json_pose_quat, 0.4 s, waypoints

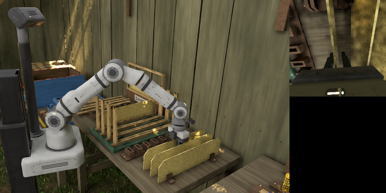R 623 -273 52, 0 0 -100, 28 -96 0, 24. Base. Camera 65 -1247 748, 33 88 -34, 94 -34 3
{"arm": {"position": [0.623, -0.273, 0.052], "rotation": [0.000, -0.990, -0.141, 0.001], "gripper": 0.024}, "base": [0.000, 0.000, 0.000]}

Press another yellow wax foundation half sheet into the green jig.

{"arm": {"position": [0.623, -0.273, 0.046], "rotation": [0.004, -0.991, -0.136, -0.002], "gripper": 0.000}, "base": [0.000, 0.000, -0.001]}
